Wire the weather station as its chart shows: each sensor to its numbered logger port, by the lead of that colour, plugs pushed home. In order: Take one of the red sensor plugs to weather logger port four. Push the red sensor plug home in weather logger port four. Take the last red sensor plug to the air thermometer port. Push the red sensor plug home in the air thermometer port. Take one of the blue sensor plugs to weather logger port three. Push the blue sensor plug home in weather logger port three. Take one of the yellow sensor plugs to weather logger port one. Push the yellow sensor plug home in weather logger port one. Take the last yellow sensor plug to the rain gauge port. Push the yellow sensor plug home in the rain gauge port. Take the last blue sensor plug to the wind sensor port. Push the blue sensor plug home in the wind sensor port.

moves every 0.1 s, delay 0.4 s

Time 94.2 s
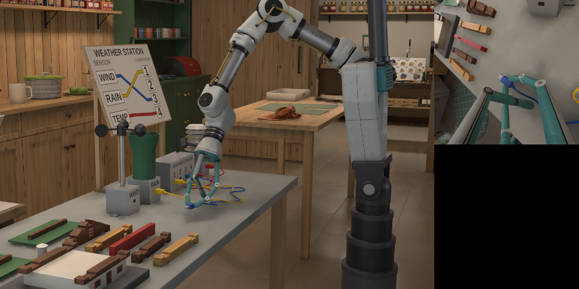C510 R482620688466583456550556566040t500553654i513503701m488503701e546481740

R481497502500526502500e500503473
R481499501500524502500e495508491
R481499501500523500500e490513512
R481500502501522499500e488516513
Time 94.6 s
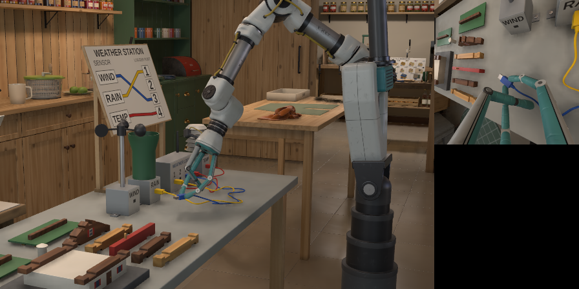C510 R476616689453583469568556548040t500553654i513503701m488503701e549476728

R479501502500525499500e487518510
R477503502500529499500e484524508
R474505502500532500500e481531507
R473507503501534500500e479538505
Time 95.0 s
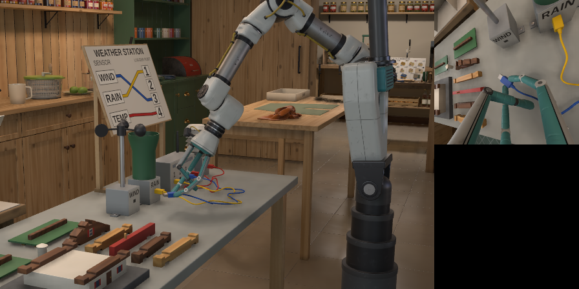C510 R469615691445582483577557528040t500553654i513503701m488503701e547479727

R473510503501534501500e477546502
R475513503501533501500e476553501
R479516503501527501500e479552503
R483517504500518501500e483546506
